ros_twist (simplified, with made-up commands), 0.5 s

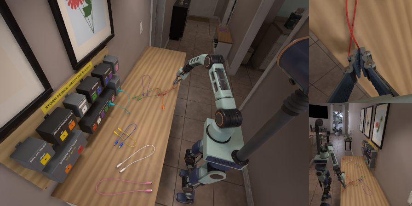R 375 -603 60, 35 -13 -93, 89 -25 37, 1. Base. Camera 335 625 992, 13 -69 -71, -97 -25 7

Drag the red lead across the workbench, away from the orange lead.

twist: {linear: {x: -0.006, y: -0.017, z: -0.056}, angular: {x: 0.00, y: 0.00, z: 0.01}}
gripper: {position: 0.000}
cmd_vel: {linear: {x: 0.000, y: 0.000}, angular: {z: 0.000}}
